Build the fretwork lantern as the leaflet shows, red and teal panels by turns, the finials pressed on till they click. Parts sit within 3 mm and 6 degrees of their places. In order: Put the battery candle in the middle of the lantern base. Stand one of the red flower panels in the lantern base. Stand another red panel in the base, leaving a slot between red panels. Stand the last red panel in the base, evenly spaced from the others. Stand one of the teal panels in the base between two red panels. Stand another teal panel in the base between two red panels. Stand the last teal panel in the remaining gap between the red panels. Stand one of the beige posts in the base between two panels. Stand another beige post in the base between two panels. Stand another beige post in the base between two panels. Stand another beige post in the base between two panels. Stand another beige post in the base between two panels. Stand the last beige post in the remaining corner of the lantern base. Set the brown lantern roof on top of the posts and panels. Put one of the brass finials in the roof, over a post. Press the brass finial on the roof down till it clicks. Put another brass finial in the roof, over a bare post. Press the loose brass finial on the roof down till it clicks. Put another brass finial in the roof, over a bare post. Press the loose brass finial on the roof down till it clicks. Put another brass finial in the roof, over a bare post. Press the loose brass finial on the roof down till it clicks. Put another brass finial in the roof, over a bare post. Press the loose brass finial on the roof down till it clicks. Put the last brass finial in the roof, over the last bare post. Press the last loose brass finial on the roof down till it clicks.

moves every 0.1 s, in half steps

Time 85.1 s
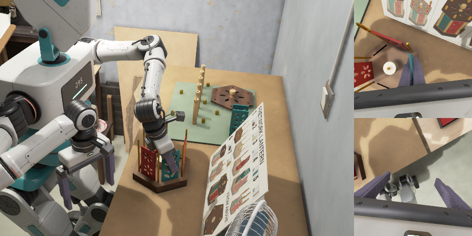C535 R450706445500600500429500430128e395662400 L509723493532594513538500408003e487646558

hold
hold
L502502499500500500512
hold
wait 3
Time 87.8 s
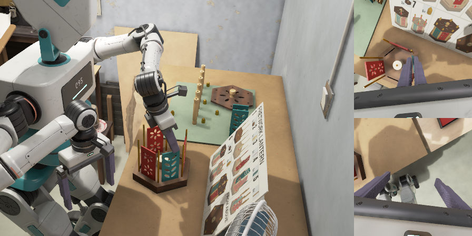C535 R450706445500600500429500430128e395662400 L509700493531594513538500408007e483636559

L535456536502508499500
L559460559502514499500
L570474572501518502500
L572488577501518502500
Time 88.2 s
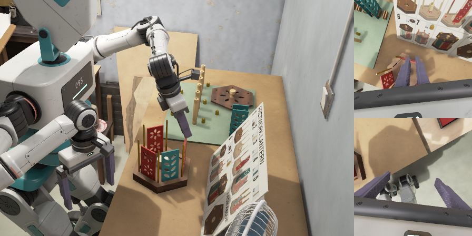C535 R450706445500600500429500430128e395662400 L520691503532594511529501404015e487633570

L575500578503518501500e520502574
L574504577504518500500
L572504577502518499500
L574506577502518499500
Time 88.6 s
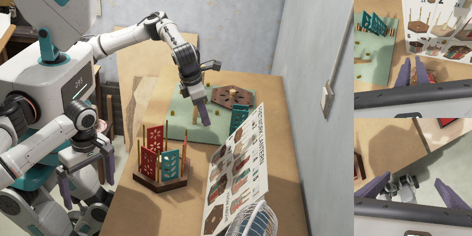C535 R450706445500600500429500430128e395662400 L537692520533594507516502401015e492635586

L575506578502518499500
L574506577502516499500
L574506577502516499500e502512544
L574506577504518500500
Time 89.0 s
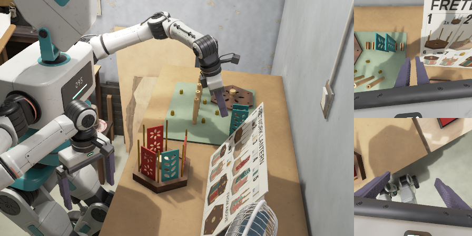C535 R450706445500600500429500430128e395662400 L554693536533594504503504400015e494639598

L574504577504518499500
L571506574502518499500
L562508568502516499500
L550510554502512499500
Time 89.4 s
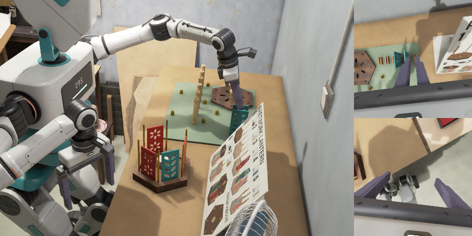C535 R450706445500600500429500430128e395662400 L570695552533594501489505401015e494643603

L533512535501508497500
L517510517501504497500
L507504506
L502502499
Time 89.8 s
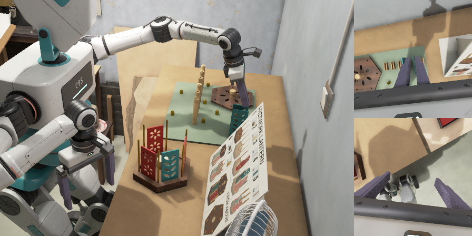C535 R450706445500600500429500430128e395662400 L575696557534594500485506401015e495645605

hold
hold
L498510501
L496524501e499500509
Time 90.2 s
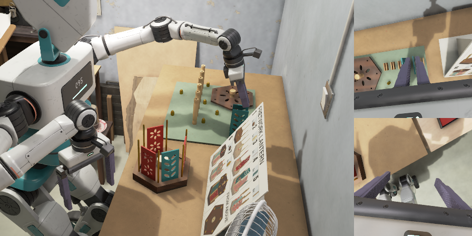C535 R450706445500600500429500430128e395662400 L574697557534594501485506401015e495646605

L498542505
L500556504
L500574506
L500580504
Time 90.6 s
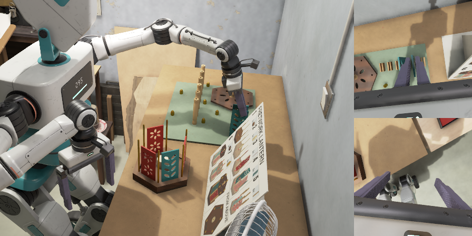C535 R450706445500600500429500430128e395662400 L574709558534594501486506401015e496650608

L500572504
L501558504
L501540502
L498524501
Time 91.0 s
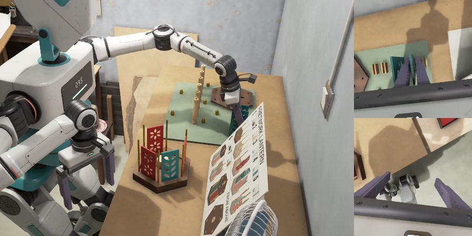C535 R450706445500600500429500430128e395662400 L574723559534594501485506401015e496656610

L500510500
hold
hold
L500500500500502500485
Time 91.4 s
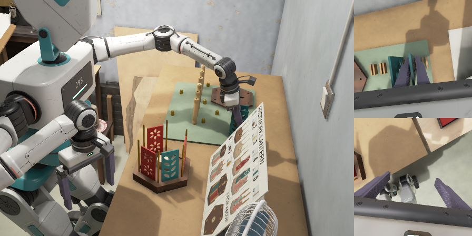C535 R450706445500600500429500430128e395662400 L574724559534594501485506401015e497657610

hold
hold
hold
hold
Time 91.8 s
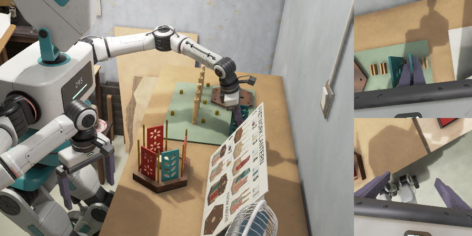C535 R450706445500600500429500430128e395662400 L574724559534594500485506401003e496657610

hold
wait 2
L500488500
L500470500e499480496
L500446500
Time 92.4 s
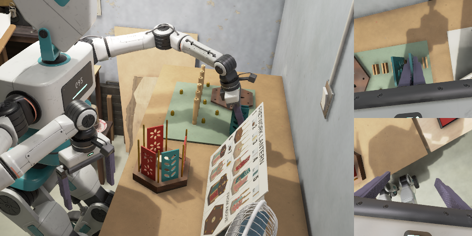C535 R450706445500600500429500430128e395662400 L574721559534594500485506401003e496655610

L495428498
L475426484498506501500
L450434465498512501500
L432444455498516501500
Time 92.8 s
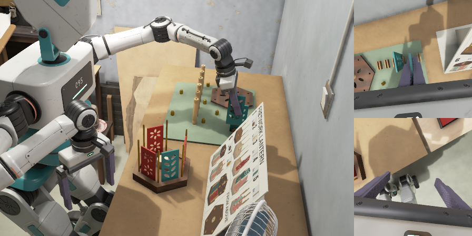C535 R450706445500600500429500430128e395662400 L567704554535594497479505402003e494648612

L422454448499518503500e486468514
L419458445499520503500e486468509
L417460444499520503500
L417460446497520503500
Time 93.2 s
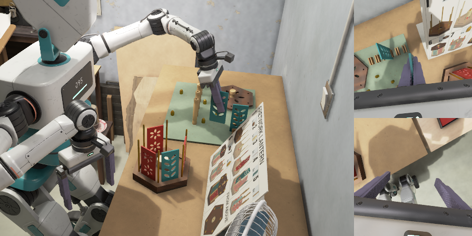C535 R450706445500600500429500430128e395662400 L549695543533594491465504407003e492642614

L418460443496520501500
L417458444497520503500
L417458444499520503500e492472486
L417460444499520503500e492470484
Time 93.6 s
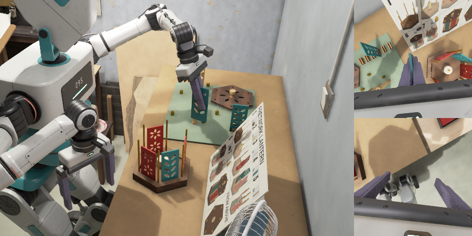C535 R450706445500600500429500430128e395662400 L530686531531594485451502413003e490637613

L419460445496522501500e493474481
L426466451497518503500e495478481
L437474460499516503500
L460492473498510501500
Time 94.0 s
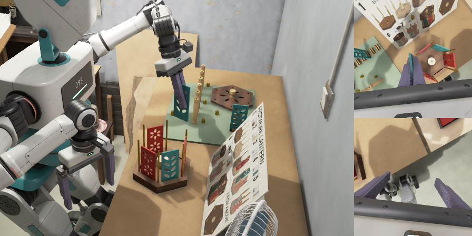C535 R450706445500600500429500430128e395662400 L515679522528594480440501420003e489632609

L477508485498506501500
hold
hold
hold
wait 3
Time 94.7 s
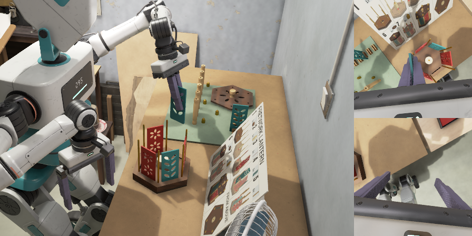C535 R450706445500600500429500430128e395662400 L513680521527594479439500421003e489632608

L503502501
hold
L500500500
hold
L497502499
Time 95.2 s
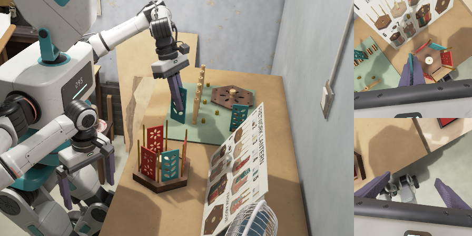C535 R450706445500600500429500430128e395662400 L513681521527594479439500421003e489632609

L496512500
L496526500503500501500
L498554501
L498580501
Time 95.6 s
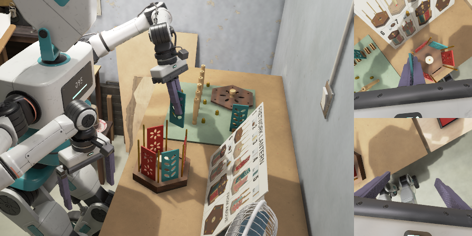C535 R450706445500600500429500430128e395662400 L513687521527594480439501421003e490635608

L501596502e512536510
L500602500e514536508
L498596501e514538503
L498584501e511536502
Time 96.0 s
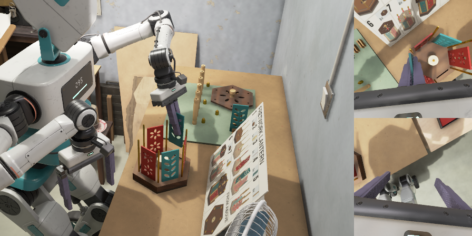C535 R450706445500600500429500430128e395662400 L513708521527594480439501421003e493643609

L500560500e508526499
L500536500
L498516501
hold
